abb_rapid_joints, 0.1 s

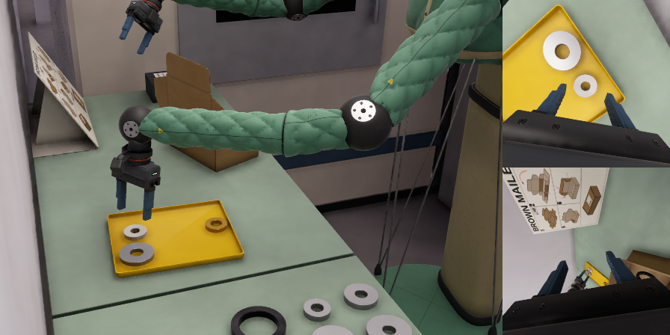R joints 41 40 -29 83 77 -65 67, 955 -336 282, 45 57 -68, -60 -37 -71, 71. L joints 50 25 -50 61 40 -84 70, 973 304 73, 12 12 -98, 72 -70 0, 72. Torso joints 886. Base. Camera 928 1638 875, -15 -87 -47, -99 17 1
T_ROB_R: MoveAbsJ [40.7,39.7,-29.4,82.5,76.8,-65.2,67.2], vmax, fine, tool0;
T_ROB_R: g_MoveTo 71.2;
T_ROB_L: MoveAbsJ [49.8,25.5,-49.8,60.9,40.3,-83.6,69.7], vmax, fine, tool0;
T_ROB_L: g_MoveTo 71.7;
Set_torso [885.6];
Set_base [0.0,0.0,0.0];

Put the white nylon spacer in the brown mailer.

T_ROB_R: MoveAbsJ [40.7,39.6,-29.4,82.2,76.8,-65.2,67.0], vmax, fine, tool0;
T_ROB_L: MoveAbsJ [49.9,23.9,-49.9,56.9,39.6,-81.3,68.7], vmax, fine, tool0;
